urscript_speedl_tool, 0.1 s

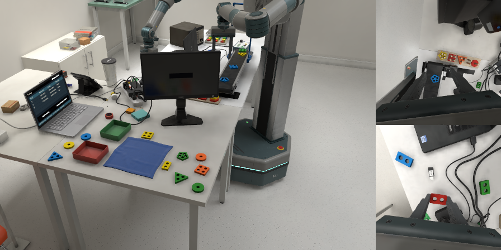R -256 918 2107, 0 100 0, 75 0 -66, 52. L 194 693 1789, 0 100 0, -100 0 0, 78. Base. Camera 970, 0 54 84, 100 0 0

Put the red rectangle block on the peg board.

speedl(in_tool([-0.004, 0.136, -0.166, 0.03, 0.04, 0.66]), a=5) # right
rq_move(173) # right
speedl(in_tool([-0.001, -0.003, -0.001, 0.00, 0.00, 0.00]), a=5) # left
rq_move(100) # left
set_base([0.000, 0.000, 0.00])
